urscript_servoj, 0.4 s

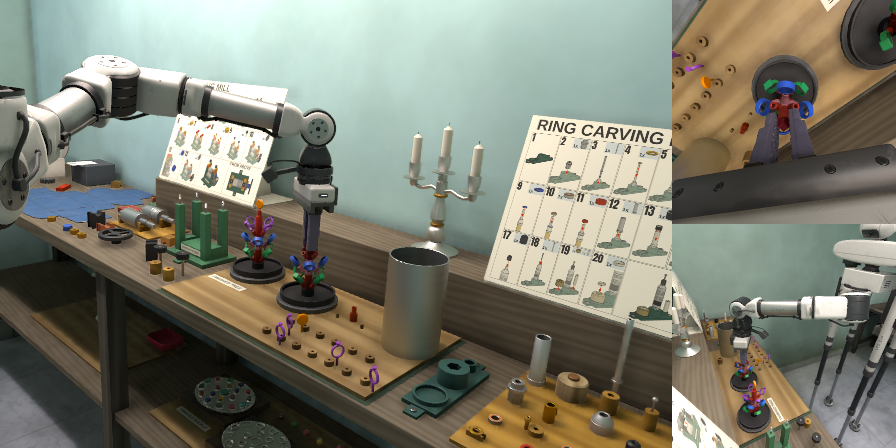R joints -35 107 101 89 72 80 -16, 794 -81 133, -1 0 -100, 56 83 -1, 14. Torso joints 679. Camera -34 -705 461, 80 54 -27, 58 -81 7
servoj([-0.6171, 1.8660, 1.7579, 1.5480, 1.2567, 1.4023, -0.2788])
rq_move(223)
set_torso([0.679])

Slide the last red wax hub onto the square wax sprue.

servoj([-0.6177, 1.8617, 1.7615, 1.5499, 1.2616, 1.3967, -0.2797])
rq_move(229)
